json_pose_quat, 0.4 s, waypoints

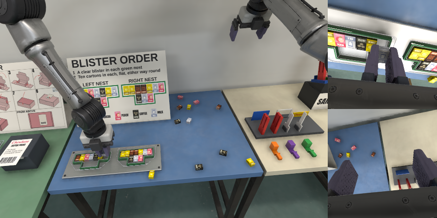R 269 -135 324, 37 0 -93, 0 -100 0, 94. L -14 430 49, 0 0 -100, 3 -100 0, 15. Base. Camera -456 207 576, 78 0 -63, -6 -100 -6
{"right": {"position": [0.269, -0.135, 0.324], "rotation": [0.001, 0.982, 0.001, 0.191], "gripper": 0.094}, "left": {"position": [-0.014, 0.430, 0.049], "rotation": [0.000, -1.000, -0.016, 0.002], "gripper": 0.015}, "base": [0.000, 0.000, 0.000]}

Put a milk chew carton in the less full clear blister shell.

{"left": {"position": [-0.012, 0.433, 0.045], "rotation": [0.000, -1.000, 0.000, 0.002], "gripper": 0.010}}
